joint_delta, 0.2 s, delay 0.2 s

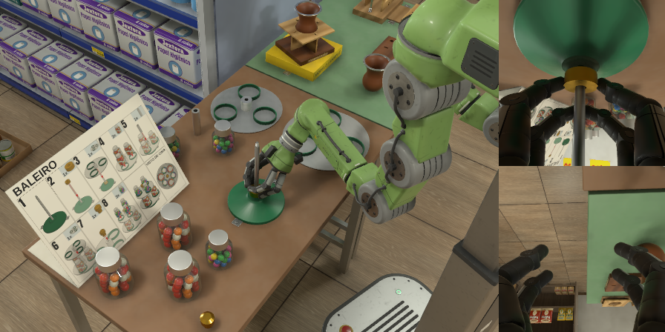R joints -10 -27 37 99 106 131 117, 400 -253 123, 13 -42 -90, 95 30 0, 78, tips 18 -47 146, 18 47 147, -18 47 147, -18 -47 147. L joints -8 -9 11 95 98 117 137, 420 319 69, 8 67 -74, -99 12 0, 33, tips 18 23 147, 18 -26 147, -18 -8 142, -18 7 142. Torso joints 805. Base. Camera -352 900 1197, 55 -40 -73, -59 -81 0

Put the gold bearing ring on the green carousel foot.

R500501500499500500500501t500500500i500500500m500500500r500500500 L502506485486521469530485t500487496i499520494m500501500r500499500 B500500500
